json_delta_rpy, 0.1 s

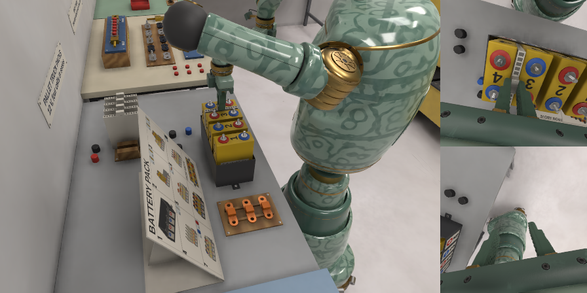R 364 -216 214, 1 0 -100, -17 -99 0, 51. L 376 107 184, 0 1 -100, -65 76 1, 11. Base. Camera 8 863 772, 32 -66 -68, -89 -45 1

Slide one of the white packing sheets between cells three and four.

{"left": {"position": {"x": -0.2, "y": 0.5, "z": -1.5}, "grip": 0.08}}
